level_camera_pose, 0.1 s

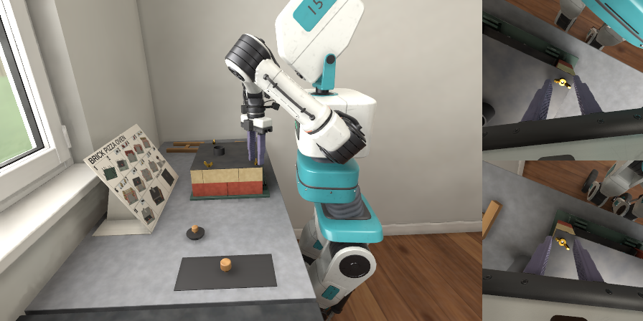R 38 368 1199, 0 100 -1, 22 -1 -97, 44. L 45 369 923, 0 100 0, 57 0 -82, 44. Base. Camera 521, -1 37 93, 100 3 0
R510592550500600499522499403044 L511592481500600500557500418044 B500500500

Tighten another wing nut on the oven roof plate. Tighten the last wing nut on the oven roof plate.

R510592550500600499548499413004 L511592481500600500578500437004
